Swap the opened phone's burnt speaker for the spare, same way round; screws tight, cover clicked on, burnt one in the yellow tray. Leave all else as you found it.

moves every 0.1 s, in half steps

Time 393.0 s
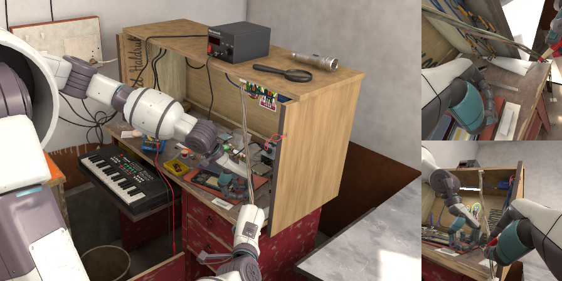C528 R531691490508550586536418545000t522542653i525569655m509556579e464661337 L525708532500600497400500492000t524451633i528433635m509446587e395616566

Lm500500496
L500498500
hold
L500494500
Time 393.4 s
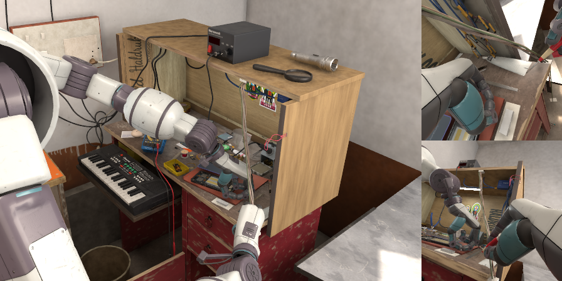C528 R531691490508550586536418545000t522542653i525569655m509556579e464661337 L525707532500600497400500492000t524451633i528433635m509446584e395616566

L500492500t500499499
L501492502497498499500m500500501
L501494502496494498500
L501496502491484494500
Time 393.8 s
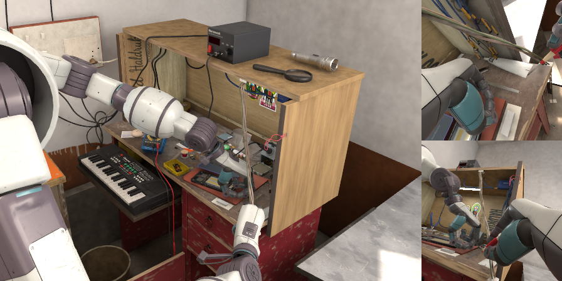C528 R531691490508550586536418545000t522542653i525569655m509556579e464661337 L525706532500600496400500491000t524451633i528434635m509446584e395616567

L499498503485476491500m500500501
L498500504481470489500
L501500504482468488500
L501502502482468488500
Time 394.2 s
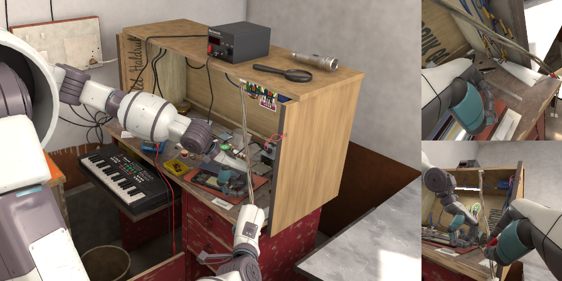C528 R531691490508550586536418545000t522542653i525569655m509556579e464661337 L526705532508599486404504474000t524451633i528434635m509446585e388623565

L501502502481468486500
L501502502481468486500e466546481
L499502503481468486500t500498499m500500499
L499502503482468488500
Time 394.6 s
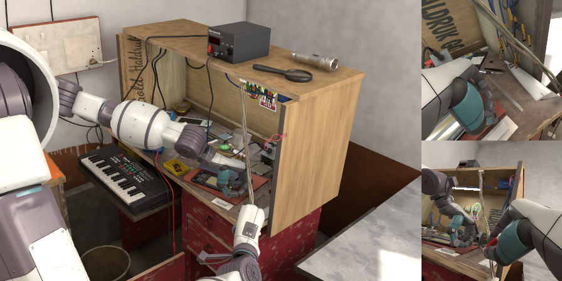C528 R531691490508550586536418545000t522542653i525569655m509556579e464661337 L527705532523594475414507449000t524451633i528434635m509446585e382633562

L498504501482468488500
L500502500482468488500m500499499
L501504502482468488500e475548466
L501504502481468486500
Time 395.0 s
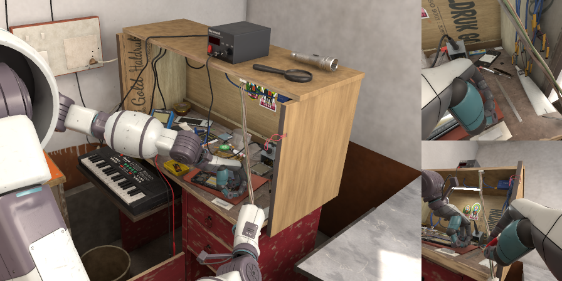C528 R531691490507550586536418545000t522542653i525569655m509556579e464661337 L527705532535589470426506433000t524451633i528434635m509445584e376643555

L500504500482468488500
L499504498485472488500
L502504499489480490500
L502508499494488494500
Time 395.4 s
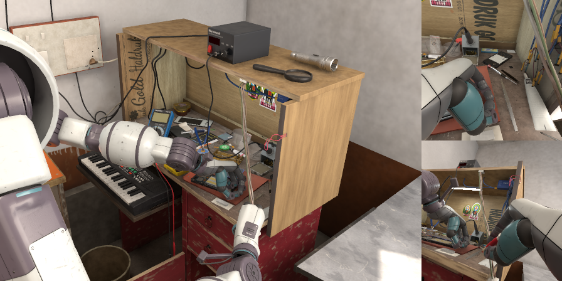C528 R531691490508550586536418545000t522542653i525569655m509556579e464661337 L528706533549581469443502418000t524451633i528434635m509445583e372651548

L502506499
hold
Lm500501501
L500500500
Lm500500501
Lm500500501
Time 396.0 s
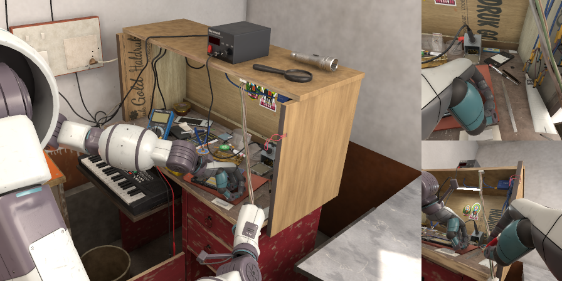C528 R531691490508550586536418545000t522542653i525569655m509556579e464661337 L528707533550581469445502416000t524451633i528434635m509446584e372653546

L497496502
Rt502510497i501492497 L493492504501500502500
L489490509502502503500e495484518
L488492510506506506500
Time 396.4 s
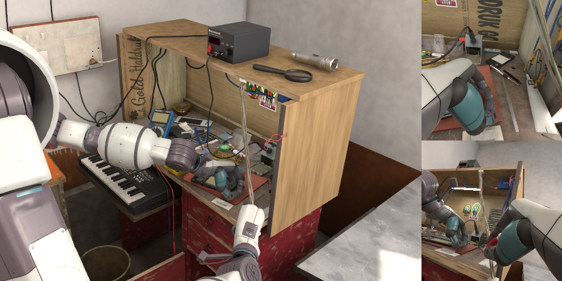C528 R531691490508550586536418545000t522543653i525570655m509556579e464661337 L527705533549581469445502417000t524451633i528434635m509446585e371652548

L486496511507508507500
L484500508507508507500
L490498507504506507500
L497496502502502503500
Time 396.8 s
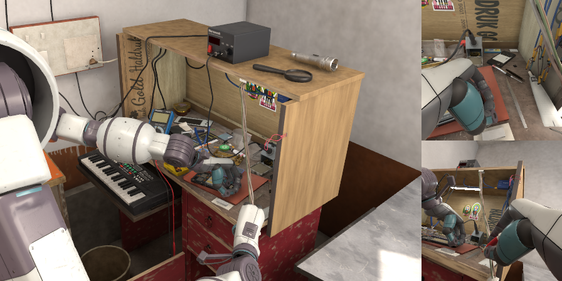C528 R531691490508550586536418545000t522543653i525570655m509556579e464661338 L524705535544585471441504420000t524451633i528434635m509446585e371648552

L500500500
hold
hold
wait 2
L502500499
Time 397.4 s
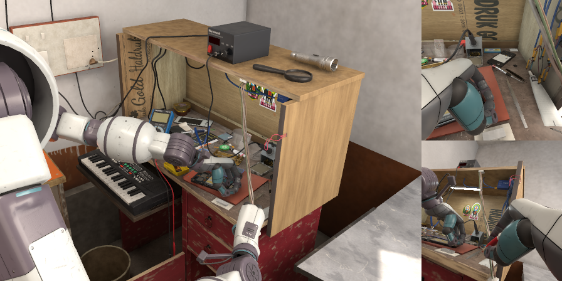C528 R531691490508550586536418545000t522543653i525570655m509556579e464661338 L524705536544585471441503420000t524451633i528434635m509446585e371648552

hold
hold
hold
L504500495498494497500
L505500490497490495500
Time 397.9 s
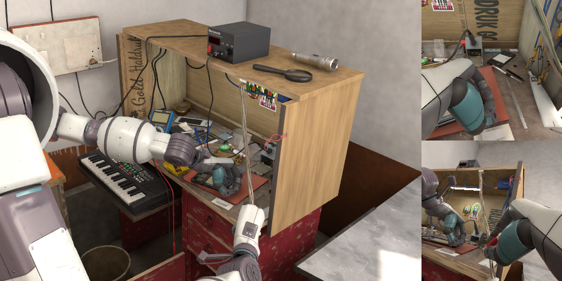C528 R531691490508550586536418545000t522543653i525570655m509556579e464661338 L524705535544585471441504419000t524451633i528434635m509446585e371648551

L506502484494486494500
L508500487496486493500
L507504486497486495500
L508504490497488495500
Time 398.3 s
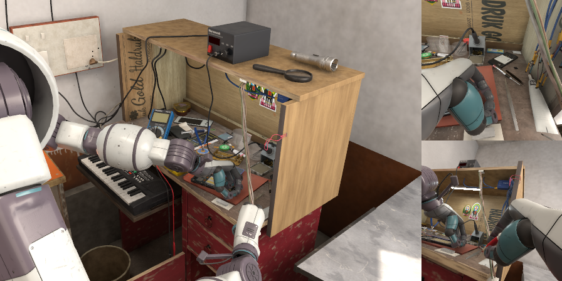C528 R531691490508550586536418545000t522543653i525570655m509556579e464661337 L526705533551582473450503414000t524451633i528434635m509446585e371654545

L506504491
L504508495
L505506497e506498501
L503506498
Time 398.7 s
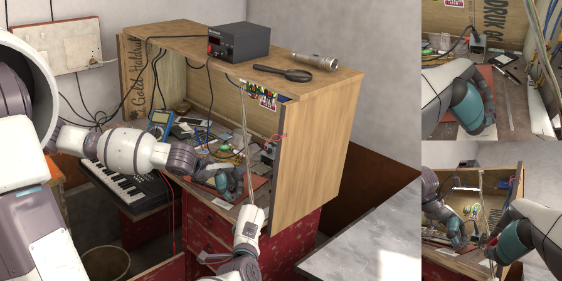C528 R531691490508550586536418545000t522543653i525570655m509556579e464661338 L527706531553581474452502412000t524451633i528434635m509446585e372655543

hold
hold
hold
L500502500
hold
